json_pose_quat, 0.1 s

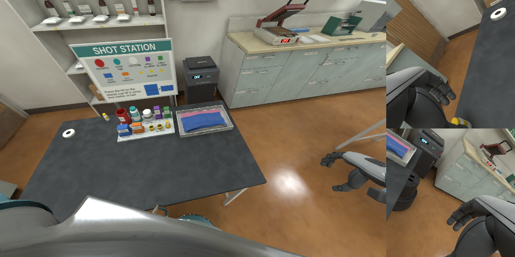R 356 -377 203, 0 0 -100, 100 -1 0, 62, tips 15 8 124, 21 86 125, 4 85 125. L 32 665 94, 0 -1 -100, -30 -95 1, 46, tips 15 -16 124, 21 -77 126, 4 -77 125. Base. Camera 125 17 610, 61 14 -78, 22 -98 0
{"right": {"position": [0.356, -0.377, 0.203], "rotation": [0.001, 0.709, 0.705, 0.000], "gripper": 0.062, "thumb": [0.015, 0.008, 0.124], "index": [0.021, 0.086, 0.125], "middle": [0.004, 0.085, 0.125]}, "left": {"position": [0.032, 0.665, 0.094], "rotation": [0.003, 0.988, -0.151, 0.000], "gripper": 0.046, "thumb": [0.015, -0.016, 0.124], "index": [0.021, -0.077, 0.126], "middle": [0.004, -0.077, 0.125]}, "base": [0.000, 0.000, 0.000]}

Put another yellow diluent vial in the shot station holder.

{"right": {"position": [0.357, -0.376, 0.203], "gripper": 0.063, "index": [0.021, 0.085, 0.125], "middle": [0.004, 0.085, 0.126]}, "left": {"position": [0.016, 0.677, 0.089], "rotation": [-0.001, 0.990, -0.138, -0.001], "middle": [0.004, -0.078, 0.125]}}
